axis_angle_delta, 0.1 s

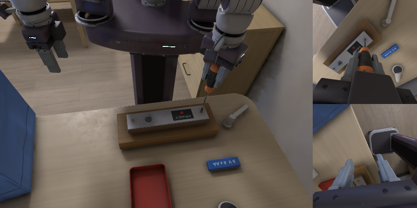R 277 -237 247, -1 0 -100, -100 -3 1, 52. L 285 199 234, -1 0 -100, 65 76 0, 30. Base. Camera 694 69 621, -62 -4 -79, -9 100 2

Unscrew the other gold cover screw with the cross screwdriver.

right position: 0.0 0.0 0.0
left position: 0.1 0.0 0.2; rotation: 0.00 0.00 -1.00 24.0; gripper: 2.1
base: 0.0 0.0 0.0
